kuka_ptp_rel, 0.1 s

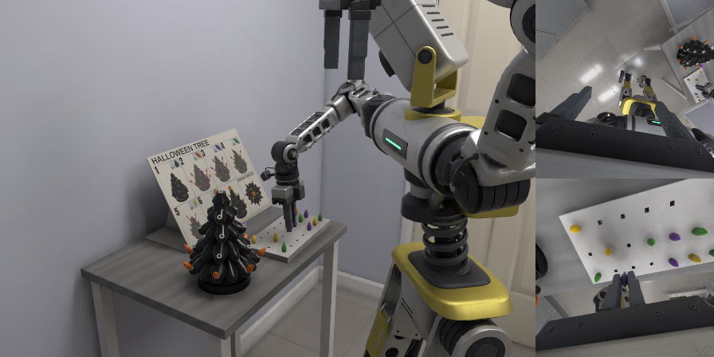R joints 79 99 -110 126 -101 66 -114, 237 -386 80, -8 9 -99, -62 -78 -2, 12. L joints -8 146 56 89 -28 113 -133, 280 195 591, 0 0 -100, 0 -100 0, 110. Torso joints 464. Base. Camera 480 864 669, -13 -93 -34, -99 14 0

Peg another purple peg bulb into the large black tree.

R: PTP_REL {A1 0.97, A2 -3.59, A3 1.81, A4 -4.50, A5 5.86, A6 2.10, A7 -2.11}
R: GRIP(0.4)
